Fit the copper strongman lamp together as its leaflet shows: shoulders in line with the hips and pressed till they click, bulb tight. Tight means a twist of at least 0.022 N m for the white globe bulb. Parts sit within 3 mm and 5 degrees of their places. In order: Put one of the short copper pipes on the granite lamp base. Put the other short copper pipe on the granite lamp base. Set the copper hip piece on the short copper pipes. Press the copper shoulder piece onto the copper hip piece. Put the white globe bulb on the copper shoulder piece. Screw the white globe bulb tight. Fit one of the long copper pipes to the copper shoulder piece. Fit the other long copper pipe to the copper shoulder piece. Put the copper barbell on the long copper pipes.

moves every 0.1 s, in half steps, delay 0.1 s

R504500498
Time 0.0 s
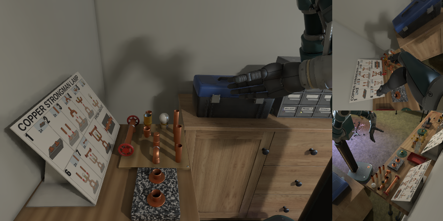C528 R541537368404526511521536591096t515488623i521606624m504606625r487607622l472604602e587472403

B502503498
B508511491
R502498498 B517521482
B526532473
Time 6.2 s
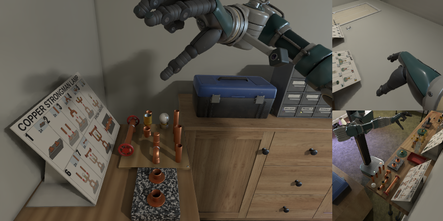C528 R494512324421550463477421443096t515488623i523606624m506606625r490540566l478539560e571504431

R459542610471562467500e504542524
R472554610476560466500e505540522
R485562610482560464500e507534521
R499568608487558464500e508532518
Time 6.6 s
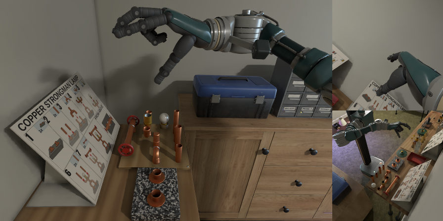C528 R487521348424563486441423477096t515488623i523606624m506606625r490540566l478539560e572512437

R511570601489554466500e510528518
R522570594493550466500e510528518
R532566586495546466500e509526516
R540562578498542467500e508524512
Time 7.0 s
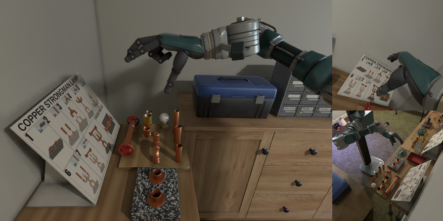C528 R490536370439579506421439509096t515488623i523606624m506606625r490540566l478539560e574518440

R543556570500538468500e511520513
R545550561502534472500e510520512
R544542553502528474500e509518510
R541536544503524478500e507518508
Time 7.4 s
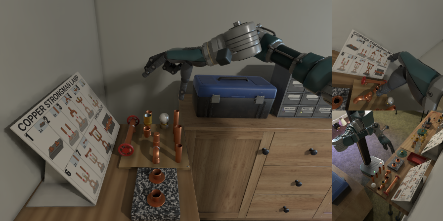C528 R499548384460590518415456531096t515488623i523606624m506606625r490540566l478539560e576523443

R539528536504520480500
R534522527503518484500
R528514522504514486500
R519510515503510491500
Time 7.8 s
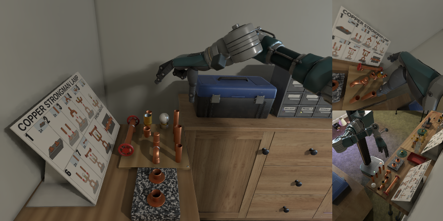C528 R506554392474594524416466542096t515488623i523606624m506606625r490540566l478539560e577525444

R513506508502506493500
hold
hold
hold
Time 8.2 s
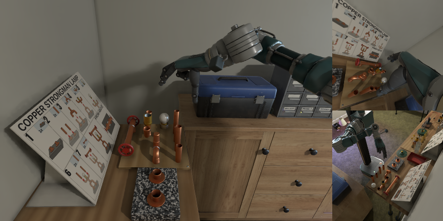C528 R509555394479594525416470544096t515488623i523606624m506606625r490540566l478539560e577525445

hold
hold
R503498497
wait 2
R503498497
hold
R503498497
R503502497
R503514497e503520503
R502530499e503538503
R502546499e503550503
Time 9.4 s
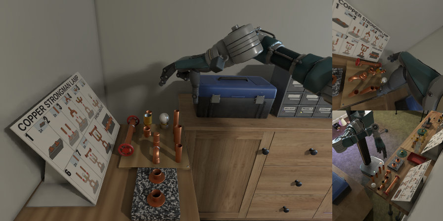C528 R509557393479594525416470544096t515488623i523606624m506606625r490540566l478539560e577529444

R502552499e503550503
R503550497e503548503
R503542497e505546503
R503542497e505546503
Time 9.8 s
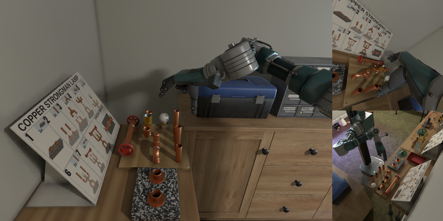C528 R509566394479595525416470544096t515488623i523606624m506606625r490540566l478539560e577536445

R501538497e503548503
R501526497e503538501
hold
hold
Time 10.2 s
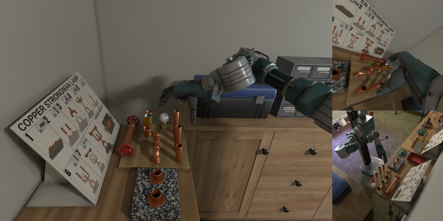C528 R509574394479594525416470544096t515488623i523606624m506606625r490540566l478539560e577545444

hold
hold
hold
R506516498t500502501i500495501m500498500
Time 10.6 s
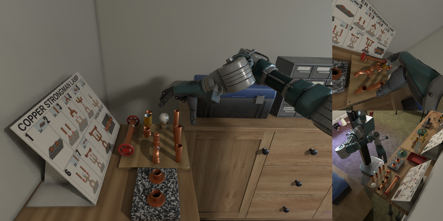C528 R509574394479594525416470544096t515488623i523606624m506606625r490540566l478539560e577545444

R509532495500498500500t500507501i500489501m500492500
R513544494t500511501i500486501m500488500
R513544494500498500500t500513501i501488500m500488500
R513546494500498500500t500512500i501489500m500488500
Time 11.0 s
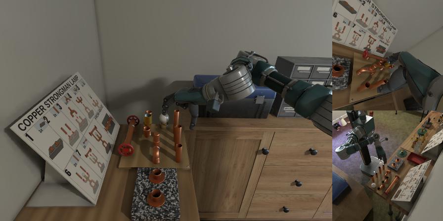C528 R510580393479595525415470543083t515497624i523593626m506597625r490540566l478539560e578547445

R511546494t500512500i500489500m500488500
R511544494500498500500t500512500i500488500m500488500
R509542495t500512500i500489500m500488500
R507538496t500510500i500495500m500490500
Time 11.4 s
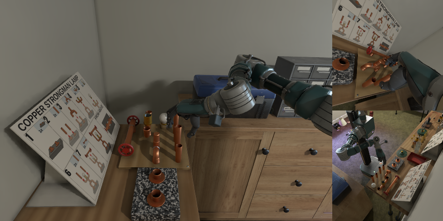C528 R512589392479595525415470542053t515512625i524578626m506582625r490540566l478539560e578550446

R507534496500498500500t500503500i500497500m500495500e503508501
R505528496t500502500m500497500e506504504
R503526497i500497500
R503524497t500511498i499494499m500494498r500500498l501501498
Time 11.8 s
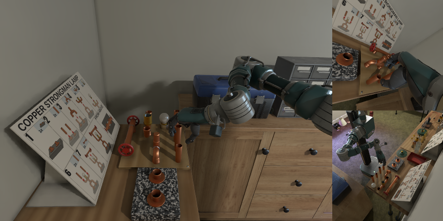C528 R513597392479595525414470542040t515518625i524573626m506574625r490540566l478539560e578552446

R501520497t500502500i500499500m500499500r500501500l500501500
R501512497i500502500r500500501
R502504499r500500501l500500501
hold
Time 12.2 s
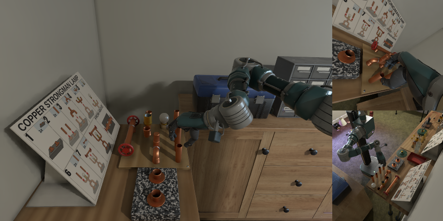C528 R513600392479595524414470542037t515521624i524573625m506572625r490540566l478539560e577553446

hold
hold
R503518497t500502500
R503536497t501511498i500495499m500495499r500500499l500500499
R501544497502502499500t500503500i500498500m500498500r499500500l501500500
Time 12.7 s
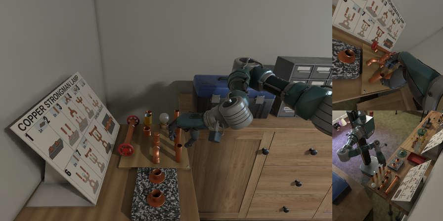C528 R513601392479595524414470542037t515521625i524573625m506573625r490540566l479539560e577554446

R501538497t500507499i500497500m500497499r500500499
R501522497t501516496i499492499m500492498r500500498l500500498
Rt500502500i500499500m500499500r500500501l500499500
Rt499493501m501502501r500500501l500500501
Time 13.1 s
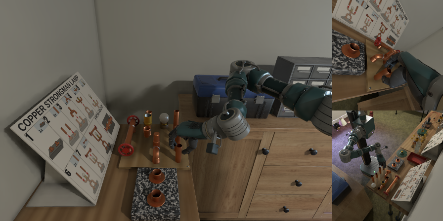C528 R513609392479595525414470542022t516531623i523568625m506568624r490540565l479539559e575556445

Rt499489502l500500501
Rt500493501
Rt500501500i499500500m499500500
Rt501508500i498492500m497490500
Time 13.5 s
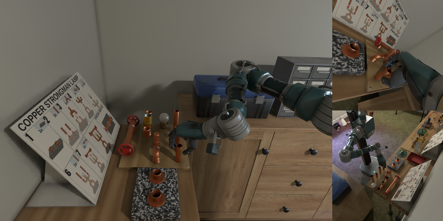C528 R513609392479595525414470542031t515524624i524569625m507569625r490540566l478539560e575556445

hold
Ri498492500
Rt500503500i499494500
Rt500505499i499491499
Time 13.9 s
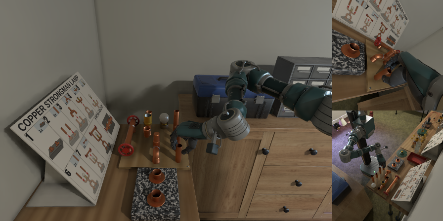C528 R513609392479595525414470542018t515529625i522563626m504560625r490540566l478539560e575556445

Rt501507499i499490499m501499500
Rt501510498i499488497
Rt502512497i499487495m501499500
Rt502514496i499492497
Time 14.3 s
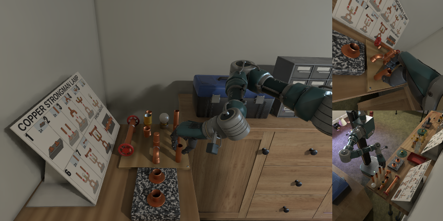C528 R513609392479595525414470542016t515529625i521561627m505560625r490540566l478539560e575556445

Rt502516495i500495498m500499500
hold
hold
hold
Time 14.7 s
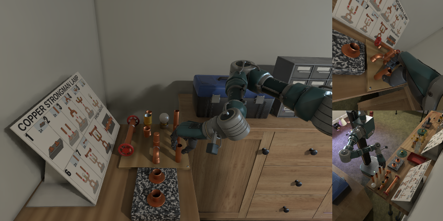C528 R513609392479595525414470542015t515532624i521563627m505561626r490540566l478539560e575556445

R501478497
R501460496501498502500
R496450480501488502500
R490456463500478500500e499480498
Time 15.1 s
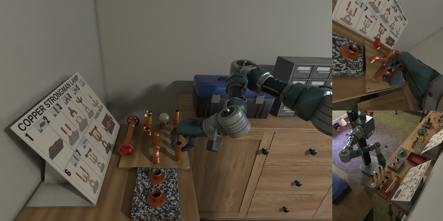C528 R513605391479594525414470542015t515532624i521564627m505561626r490540566l478539560e576555445

R483466447500468500500e494480494
R480478439500464500500
R480486437500462500500
R480484437498462501500
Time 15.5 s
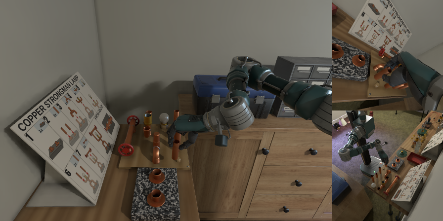C528 R509599382474594521408470524015t515532624i521564627m505561626r490540566l478539560e574552444

R480484437498460501500
R480486437500460500500
R478486438500462500500
R478486438498462501500e488490489
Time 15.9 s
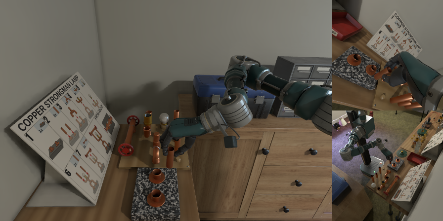C528 R504596370470595513405470499015t515532624i521564627m505561626r490540566l478539560e572551442

R478486438499462503500
R480486437499462503500
R480486437498460501500
R479488442498462501500
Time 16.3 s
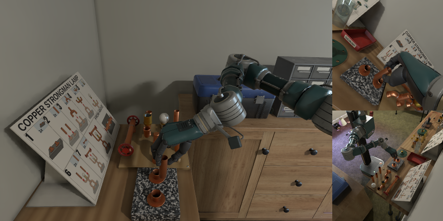C528 R499593355467594503409470471015t515532624i521564627m505561626r490540566l478539560e567548438

R485502454500472500500
R492518469500482500500
R498518486
R501508496
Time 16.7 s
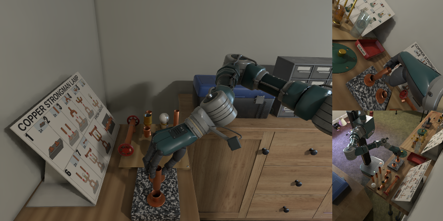C528 R495595347468595497416470455015t515532624i521564627m505561626r490540566l478539560e564549436

R502498499
hold
hold
R502508499499500498500
R500520500499500496500
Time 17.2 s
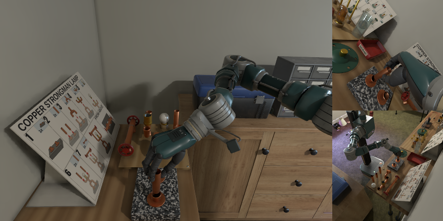C528 R495595347468595497416470455015t515532624i521564627m505561626r490540566l478539560e564549436

R500526500e501502502
R502526499e501502502
R503524497e497508499
R504524499
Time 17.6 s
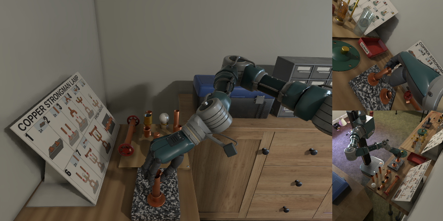C528 R495599347469595496416471455015t515532624i521564627m505561626r490540566l478539560e564550436

R502514499
hold
hold
Rt500499500i500496499m500499499
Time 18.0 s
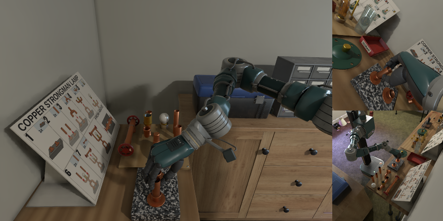C528 R495603347469595496416471455014t515533624i521564627m504561626r490540566l478539560e563552436

Rt500499500i500499500m500499500
R501498497i500501500m500501500
R501494497t500499500i499502500m500502500
R503478497i499503500m500503500
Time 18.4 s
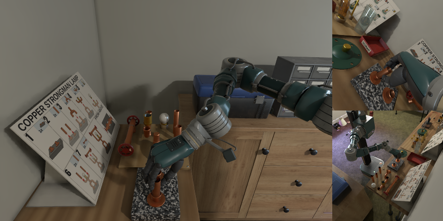C528 R495602347470595496416471455018t515531624i521566627m504562626r490540566l478539560e563551436

R505460503500502500500t500498500i499503500m500503500
R510456530500512500500t500492500i501508499m500509500
R516462562500522500500t500490500m501510499
R522474588501532502500t500493500i502505498
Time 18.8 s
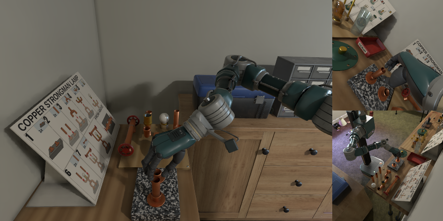C528 R496596351470595498413471459028t515526624i521571627m504568626r490540566l478539560e565550437

R522482596501536502500i502501499
R523488598503538501500t500499500m501501500e561510541
R524488600502538499500e562508535
R523486600502538499500e560512531
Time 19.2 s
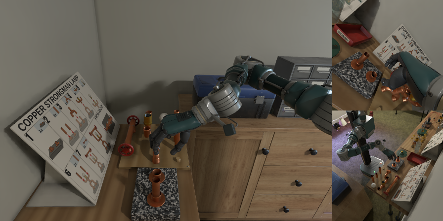C528 R500592371469595506406470482037t515521624i523574625m506573625r490540566l478539560e577551446

R523486600502538499500e560518529
R522488600503538501500e559518525
R522488600503538501500
R523486600502538499500
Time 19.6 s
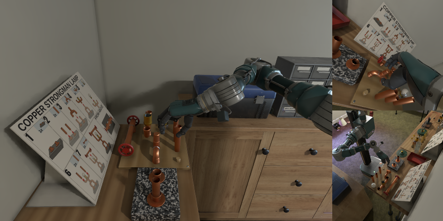C528 R505590392471595514405470507038t515521624i524574625m506573625r490540566l478539560e589554451

R523488600502538499500
R522498600503538501500
R520514594503536501500
R516540570502528499500
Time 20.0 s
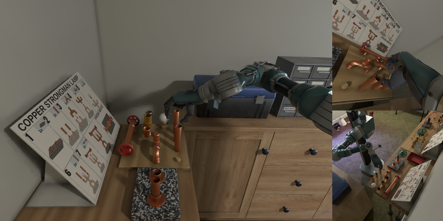C528 R509589413476594522410469532038t515521624i524574625m506574625r490540566l478539560e600558455

R512562544502518499500
R507560521
R502542506501502502500
R502520499
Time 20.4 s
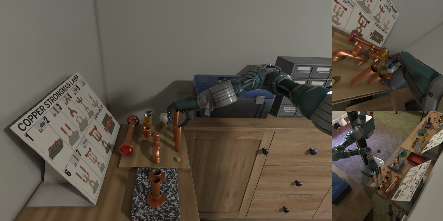C528 R511600422479594525414470541038t515521624i524574625m506574625r490540566l478539560e605561456

hold
hold
hold
R503514497500502500500t500502500i500498500m500497500
R507530496499502498500t501503500m500498500
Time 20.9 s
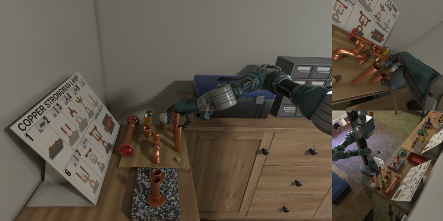C528 R511601422478594525414469541038t515521624i524574625m506574625r490540566l478539560e606561456

R507536496t501516497i499492499m500492498r500500498l501500498
R503530497t500501500i500499500m500499500r500500501l501500500
R501518497t501513497i500493499m500493498r500500499l500500499
R501508497t500494502i501501501m500502501r500500501l500500501
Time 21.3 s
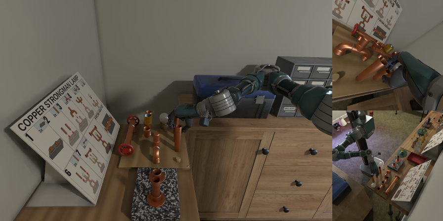C528 R512608422479595525414470542023t515530623i523568625m506568624r490540565l479539559e605562456

hold
Rt499492502
Ri500501500
Rt500502500i499500500m499500500
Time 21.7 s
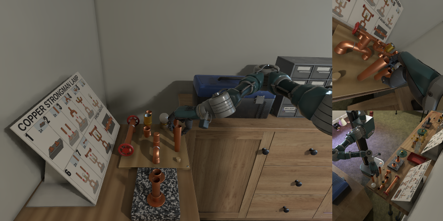C528 R512609421479595525414470542029t515525625i524569626m506569625r490540566l479539559e605562456

Rt501507500i497491500m498490500
hold
hold
Rt500504500i499494499
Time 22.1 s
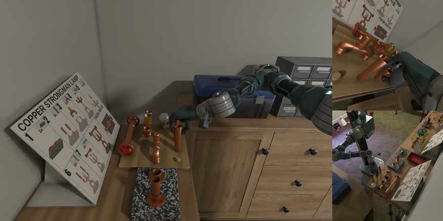C528 R512609421479595525414470542018t516529625i521563626m504561625r490540566l479539559e605562456

Rt500506499i499492498m500498500
Rt501509498i499490497m500497500
Rt501511496i500488496m500497499
Rt502514495
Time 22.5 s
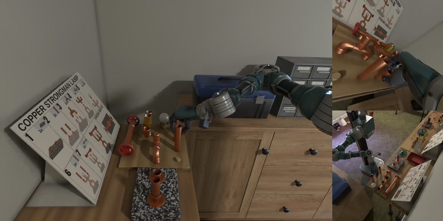C528 R512609421479595525414470542016t515529625i521561626m504559626r490540566l479539559e605562456

Rt502516494i500488495
hold
hold
hold
